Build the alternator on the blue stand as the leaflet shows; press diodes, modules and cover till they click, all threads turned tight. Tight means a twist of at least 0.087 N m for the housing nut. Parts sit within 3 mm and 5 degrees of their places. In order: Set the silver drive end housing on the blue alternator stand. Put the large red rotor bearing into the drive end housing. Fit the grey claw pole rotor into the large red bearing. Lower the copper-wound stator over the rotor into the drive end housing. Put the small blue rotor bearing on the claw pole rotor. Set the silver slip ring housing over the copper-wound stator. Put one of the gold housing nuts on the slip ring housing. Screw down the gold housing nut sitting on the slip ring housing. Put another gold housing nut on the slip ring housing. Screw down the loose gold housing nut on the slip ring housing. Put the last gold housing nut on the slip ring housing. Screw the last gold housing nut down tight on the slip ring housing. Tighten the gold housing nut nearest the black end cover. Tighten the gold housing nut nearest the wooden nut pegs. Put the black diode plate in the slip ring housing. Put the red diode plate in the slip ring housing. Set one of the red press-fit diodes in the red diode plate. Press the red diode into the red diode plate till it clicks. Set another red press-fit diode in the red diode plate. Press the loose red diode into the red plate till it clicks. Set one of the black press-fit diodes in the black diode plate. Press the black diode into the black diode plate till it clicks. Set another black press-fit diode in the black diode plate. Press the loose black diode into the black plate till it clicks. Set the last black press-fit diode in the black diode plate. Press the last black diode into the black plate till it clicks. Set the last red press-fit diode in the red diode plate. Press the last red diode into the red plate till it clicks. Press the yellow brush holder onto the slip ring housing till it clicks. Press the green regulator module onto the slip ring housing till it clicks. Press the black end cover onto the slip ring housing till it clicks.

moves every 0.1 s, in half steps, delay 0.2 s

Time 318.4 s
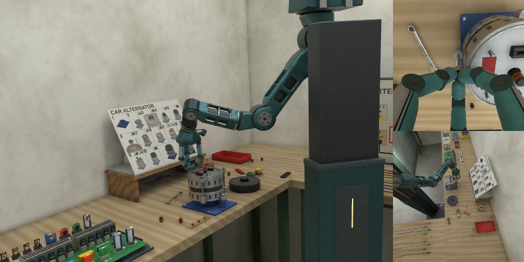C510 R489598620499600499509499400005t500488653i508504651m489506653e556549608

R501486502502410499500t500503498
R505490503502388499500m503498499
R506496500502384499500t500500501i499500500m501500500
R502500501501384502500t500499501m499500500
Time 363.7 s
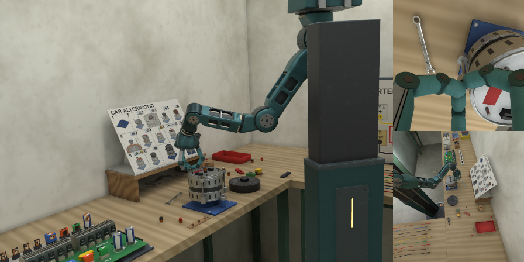C510 R488602622501600500542499409003t500500631i512507637m487507636e560553610

Rt500510490i472485467m531483466
Rt500512490i471484469m529483468
Ri472484470m528484469
R503504487t500511492i473484472m527484471
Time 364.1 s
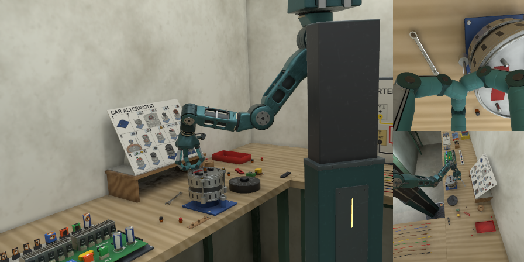C510 R488602623500600499527499404000t500502628i510506634m490506635e558551610

R503498487t500502498i481489483m520489482
R503494487500490500500t500489505i495497496m505497495
R502490485500452500500t500481508i504503501m496503501
R502488483498418499500t500482508i505503501m495503501
R507490481489404491500
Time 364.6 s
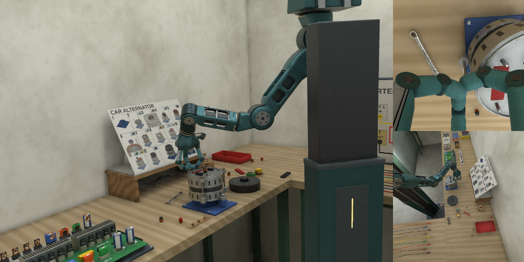C510 R487602623501600499534499406000t500499628i510506635m490506636e560553610

R508496490486404485500
R502504499489414491500
R497510505495434497500
R499514504500464500500
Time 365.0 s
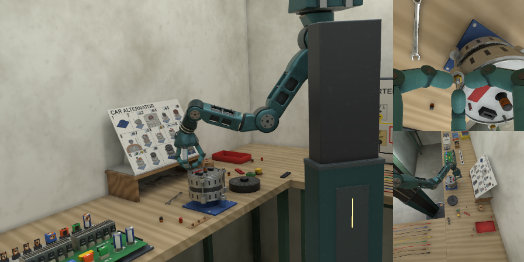C510 R489600619510599495586489451018t500483636i515509636m485509637e563555613

R502514501
hold
hold
Rm498501503
